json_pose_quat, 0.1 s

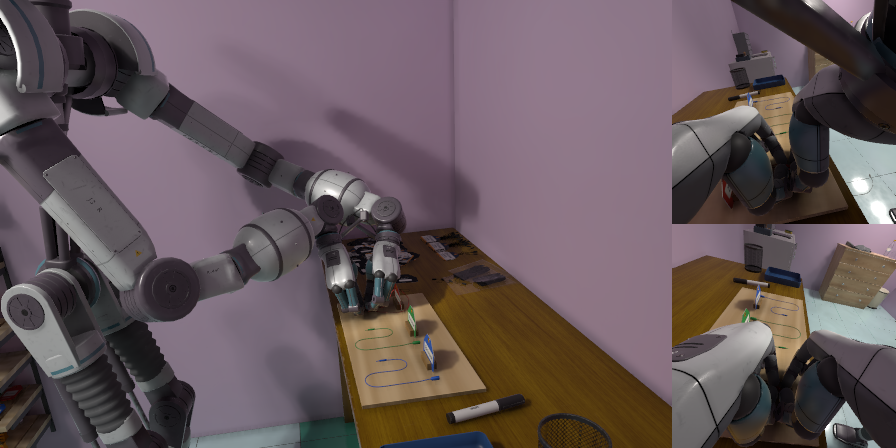R 578 70 11, 30 7 -95, -7 -99 -10, 0, tips 24 47 133, 28 67 136, 9 56 79. L 602 71 13, -35 -21 -91, -28 95 -11, 0, tips 24 -47 134, 28 -66 136, 9 -55 79. Base. Camera 622 -949 535, -8 96 -28, 99 6 -8
{"right": {"position": [0.578, 0.070, 0.011], "rotation": [0.044, -0.987, 0.044, -0.151], "gripper": 0.000, "thumb": [0.024, 0.047, 0.133], "index": [0.028, 0.067, 0.136], "middle": [0.009, 0.056, 0.079]}, "left": {"position": [0.602, 0.071, 0.013], "rotation": [0.194, 0.129, -0.969, 0.085], "gripper": 0.000, "thumb": [0.024, -0.047, 0.134], "index": [0.028, -0.066, 0.136], "middle": [0.009, -0.055, 0.079]}, "base": [0.000, 0.000, 0.000]}

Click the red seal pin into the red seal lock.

{"right": {"position": [0.577, 0.070, 0.010], "thumb": [0.028, 0.069, 0.119], "index": [0.032, 0.046, 0.121]}, "left": {"position": [0.603, 0.070, 0.014], "rotation": [0.194, 0.130, -0.969, 0.085], "thumb": [0.028, -0.068, 0.122], "index": [0.032, -0.047, 0.123], "middle": [0.009, -0.056, 0.080]}}
